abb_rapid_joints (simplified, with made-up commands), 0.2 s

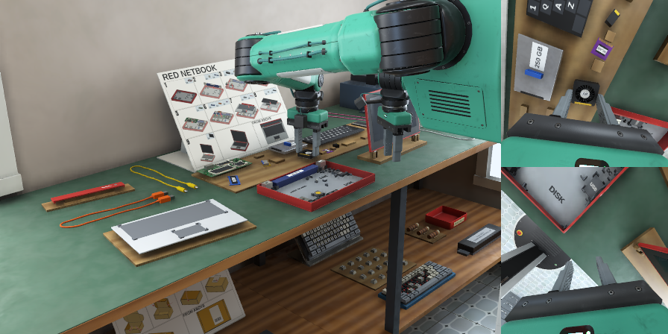R joints 86 39 -117 132 -113 70 38, 363 -143 61, -1 1 -100, 86 -51 -1, 45. L joints 79 1 -104 68 85 -72 -11, 613 -83 32, 0 0 -100, -99 -17 0, 47. Torso joints 674. Base. Camera -519 1151 582, 70 -63 -34, -67 -74 -3
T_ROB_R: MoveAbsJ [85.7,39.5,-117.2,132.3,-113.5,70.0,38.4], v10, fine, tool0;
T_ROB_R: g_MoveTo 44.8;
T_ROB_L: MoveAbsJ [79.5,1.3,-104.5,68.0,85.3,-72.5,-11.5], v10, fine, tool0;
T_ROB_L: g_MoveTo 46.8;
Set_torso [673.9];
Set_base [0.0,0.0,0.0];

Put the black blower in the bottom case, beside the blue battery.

T_ROB_L: MoveAbsJ [80.8,1.9,-103.5,69.6,85.8,-73.8,-10.8], v40, fine, tool0;
T_ROB_L: g_MoveTo 41.1;
Set_base [-0.1,-0.1,0.0];
